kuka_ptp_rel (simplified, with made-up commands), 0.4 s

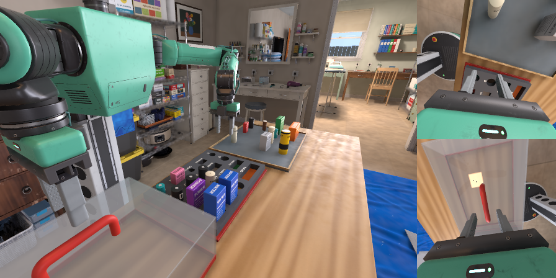R joints 86 97 -87 131 -90 88 -42, 364 -461 409, 0 1 -100, -97 25 0, 46. L joints 85 45 -102 124 78 -79 -17, 445 159 310, 0 0 -100, 99 -15 0, 46. Torso joints 662. Camera 627 -613 608, -29 88 -39, 95 31 -1

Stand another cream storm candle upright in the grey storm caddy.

R: PTP_REL {A1 -0.02, A2 -0.02, A3 -0.03, A4 -0.05, A5 -0.01, A6 -0.03, A7 -0.03}
L: PTP_REL {A1 1.85, A2 13.46, A3 -1.10, A4 0.57, A5 1.26, A6 1.15, A7 -10.65}
